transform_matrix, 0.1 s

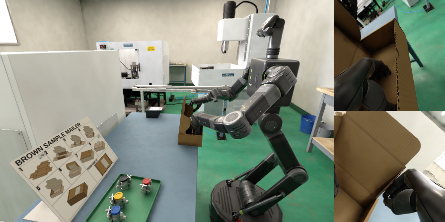R 443 -106 950, 43 9 -90, 88 18 44, 0, tips 15 42 123, 21 52 126, 4 50 125, -12 51 121, -27 53 109. L 409 58 817, 1 0 -100, -34 94 -1, 73, tips 15 -2 124, 21 -88 125, 4 -92 125, -13 -92 122, -27 -92 108. Base. Camera 385 1133 1409, 18 -92 -34, -98 -19 -2
right matrix: -0.200 0.880 0.431 0.443 0.980 0.177 0.093 -0.106 0.006 0.441 -0.898 0.950; gripper: 0.000; thumb: 0.015 0.042 0.123; index: 0.021 0.052 0.126; middle: 0.004 0.050 0.125; ring: -0.012 0.051 0.121; little: -0.027 0.053 0.109
left matrix: -0.939 -0.343 0.006 0.409 -0.343 0.939 -0.004 0.058 -0.004 -0.005 -1.000 0.817; gripper: 0.073; thumb: 0.015 -0.002 0.124; index: 0.021 -0.088 0.125; middle: 0.004 -0.092 0.125; ring: -0.013 -0.092 0.122; little: -0.027 -0.092 0.108
base: 0.000 0.000 0.000

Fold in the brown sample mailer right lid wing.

right matrix: -0.160 0.810 0.564 0.449 0.987 0.131 0.092 -0.090 0.000 0.571 -0.821 0.950; thumb: 0.015 0.045 0.123; index: 0.021 0.050 0.125; middle: 0.004 0.049 0.125; ring: -0.012 0.052 0.121
left matrix: -0.940 -0.343 -0.004 0.406 -0.343 0.940 0.001 0.061 0.003 0.002 -1.000 0.806; gripper: 0.057; thumb: 0.015 -0.008 0.125; index: 0.021 -0.087 0.126; middle: 0.004 -0.088 0.125
